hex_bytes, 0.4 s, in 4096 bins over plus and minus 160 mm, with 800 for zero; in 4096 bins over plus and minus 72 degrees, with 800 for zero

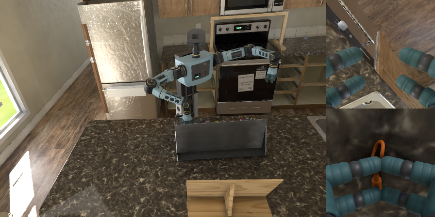R 91 1139 1480, -3 100 -1, -18 0 98, 0, tips 19 -5 108, 19 6 108, -19 6 105, -19 -6 105. L 802 927 1724, -1 100 0, 63 0 78, 35, tips 19 26 110, 19 -26 110, -19 -25 110, -19 26 111. Base. Camera 1146, -5 54 84, 100 8 0

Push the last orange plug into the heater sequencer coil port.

800800800800800800ADB8007568178008C982C8008A682B80075F82C800800800800800800AFE800800800800800800800800800800800800800800800
